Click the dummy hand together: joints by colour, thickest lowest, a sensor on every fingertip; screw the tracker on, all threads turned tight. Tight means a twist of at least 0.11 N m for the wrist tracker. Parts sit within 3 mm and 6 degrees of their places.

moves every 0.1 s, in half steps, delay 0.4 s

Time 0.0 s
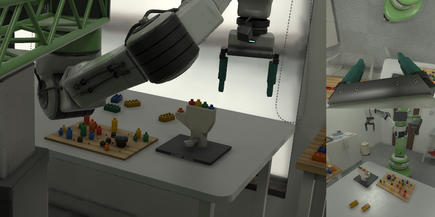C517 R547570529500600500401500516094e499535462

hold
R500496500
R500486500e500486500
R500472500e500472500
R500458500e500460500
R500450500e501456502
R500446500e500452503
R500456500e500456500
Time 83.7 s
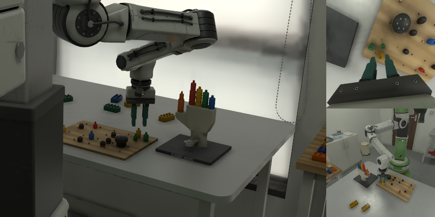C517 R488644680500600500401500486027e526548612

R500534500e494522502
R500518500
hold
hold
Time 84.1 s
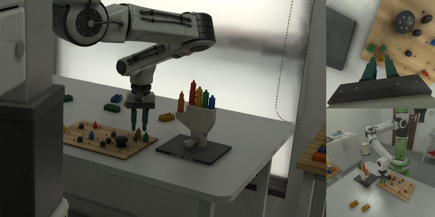C517 R488651680500600500401500486027e525552613

R500498500500500500473
hold
hold
hold
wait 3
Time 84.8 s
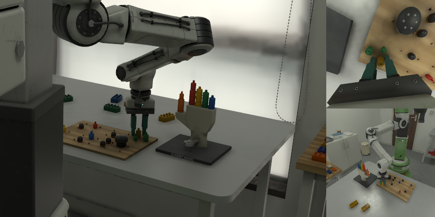C517 R488653680500600500401500486026e524554614

hold
R502480499
R506458498500498500500
R517436496500486500500
R531426493500474500500e521442481
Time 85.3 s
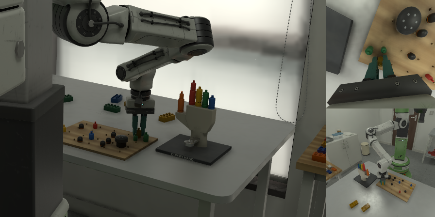C517 R488653680500600500401500486016e524554614

R542416492500468500500e524436473
R547416491500464500500
R548416490500464500500e521436465
R550414488500464500500
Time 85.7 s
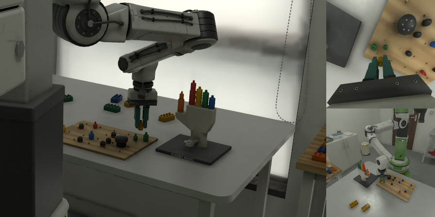C517 R492642680500600500403500476016e528545611

R551414490498464501500
R550416488498464501500
R549416491499464498500e509450467
R551416490499464498500e506450469
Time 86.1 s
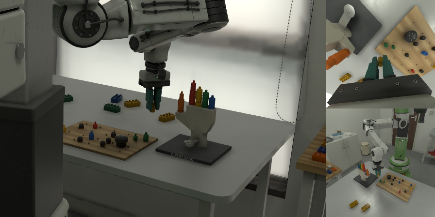C517 R502624678500600501412501452016e532532604

R551416490500464500500e506456467
R555420489500464500500e506462467
R564434487500464500500e508476468
R574452487500466500500e507484471
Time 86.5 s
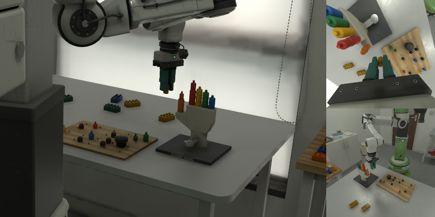C517 R512606676500600500428500431016e535522596

R576484485500468500500
R566510486500472500500
R548524490499478498500
R533524494499486498500
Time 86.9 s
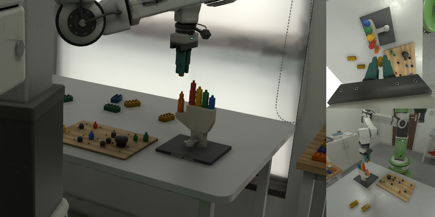C517 R526592673500600500448500415016e536516589

R516514497502492499500
R506506498
hold
hold
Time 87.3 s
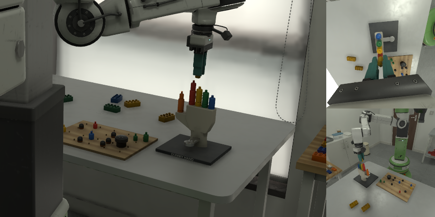C517 R536595671500600500462500407016e538520586

R498516501
R497532500497500500500
R499532498e499512508
R500520500500502500500
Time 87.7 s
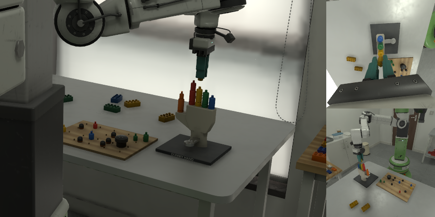C517 R537596671500600500463500407016e539521586

R502512499500516500500
R500512500500530500500
R499516498500538500500
R497520500501536502500
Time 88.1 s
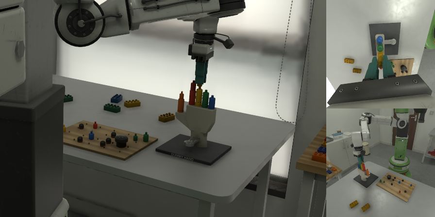C517 R537602671500600499463500407016e539523587

R497528500501524502500e501510504
R497530500
R499530498
hold
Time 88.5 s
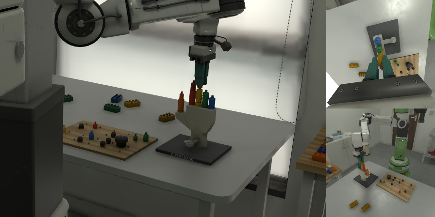C517 R537603670500600500443500418016e539524587

R499528498
hold
hold
R499512498
